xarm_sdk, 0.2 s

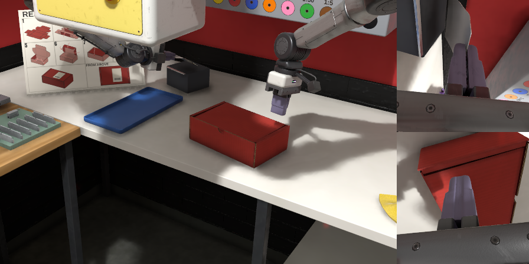R 435 -175 139, -19 4 -98, -97 17 19, 0. L 631 335 140, 95 -23 -21, 21 -5 98, 0. Camera -758 -671 701, 76 48 -45, 54 -84 3
right.set_servo_cartesian([435.3, -174.7, 139.0, 168.9, 0.3, -100.3])
right.set_gripper_position(0)
left.set_servo_cartesian([631.4, 334.8, 140.1, 102.3, -0.2, 76.3])
left.set_gripper_position(2)

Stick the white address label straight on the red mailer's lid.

right.set_servo_cartesian([426.7, -181.7, 140.0, 167.8, 0.1, -100.3])
right.set_gripper_position(2)
left.set_servo_cartesian([610.2, 297.7, 153.1, 102.2, -0.2, 76.3])
left.set_gripper_position(0)
